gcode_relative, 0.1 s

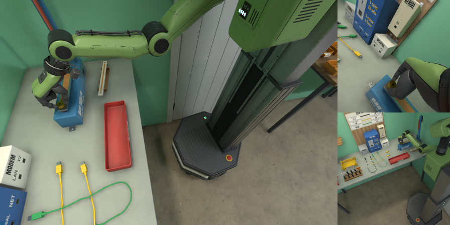R 733 -103 930, 1 -3 -100, 99 17 0, 9, tips 15 29 124, 16 63 125, 6 44 68, -10 40 60. Base. Camera 514 355 1419, -23 -50 -84, -93 36 4

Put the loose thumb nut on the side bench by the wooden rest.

G91 G1 X-0.4 Y-0.2 Z3.9 A0.0 B0.0 C0.0 S0.0
